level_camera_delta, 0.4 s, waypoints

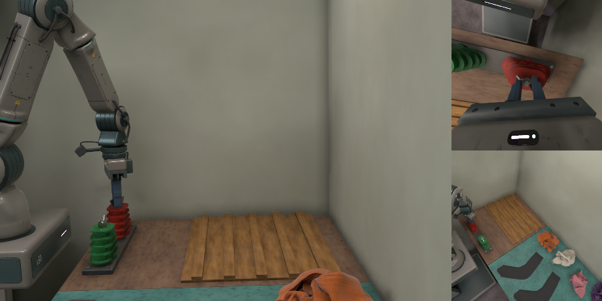R -304 376 1540, 0 100 0, -30 0 95, 20. Base. Camera 478, -1 16 99, 100 3 0

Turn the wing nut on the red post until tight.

R500500500500501500522
